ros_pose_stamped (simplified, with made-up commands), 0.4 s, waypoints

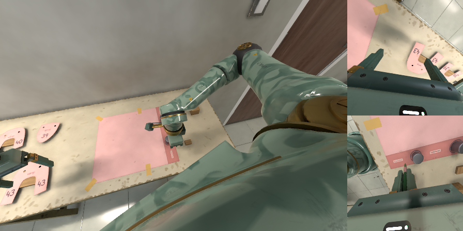R 297 -156 100, 1 0 -100, 94 -33 1, 10. L 458 339 139, 0 0 -100, 0 100 0, 110. Base. Head -33 54. Camera 115 -39 600, 49 -32 -81, -55 -84 0
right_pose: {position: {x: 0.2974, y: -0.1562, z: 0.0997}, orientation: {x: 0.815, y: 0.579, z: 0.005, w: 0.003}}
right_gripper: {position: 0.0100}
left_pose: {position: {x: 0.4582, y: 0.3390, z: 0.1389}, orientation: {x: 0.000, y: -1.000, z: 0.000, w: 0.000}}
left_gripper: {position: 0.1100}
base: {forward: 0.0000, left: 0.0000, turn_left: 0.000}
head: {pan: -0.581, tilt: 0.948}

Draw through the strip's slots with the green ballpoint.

right_pose: {position: {x: 0.2896, y: -0.1423, z: 0.0986}, orientation: {x: 0.813, y: 0.582, z: 0.003, w: 0.004}}
right_gripper: {position: 0.0000}
left_pose: {position: {x: 0.4586, y: 0.3388, z: 0.1389}, orientation: {x: 0.000, y: -1.000, z: 0.000, w: 0.000}}
base: {forward: -0.0002, left: 0.0000, turn_left: 0.001}
head: {pan: -0.575, tilt: 0.947}
